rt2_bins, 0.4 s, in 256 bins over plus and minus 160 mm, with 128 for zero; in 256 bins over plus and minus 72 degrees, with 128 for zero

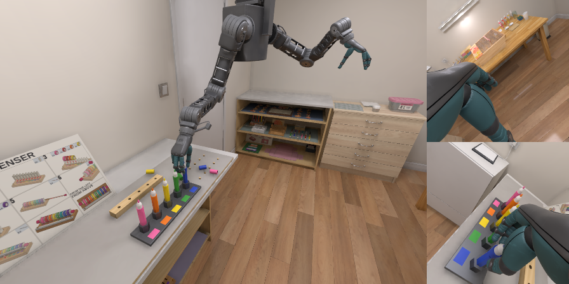R 86 -704 126, 0 0 -100, 21 -98 0, 31, tips 15 24 125, 24 69 125, 6 70 125, -10 40 66. L 543 168 477, 0 0 -100, -100 0 0, 96, tips 15 12 123, 21 -106 124, 4 -106 125, -13 -107 122. Base. Camera 587 -1181 570, -53 73 -43, 81 59 -1

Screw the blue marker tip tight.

0 129 129 128 127 128 200 171 128 128 128 128 128 128 128 128 128 128 128 128 128 128 128 128 128 128 0 128 128 128 128 128 128 128 128 128 128 128 128 128 128 128
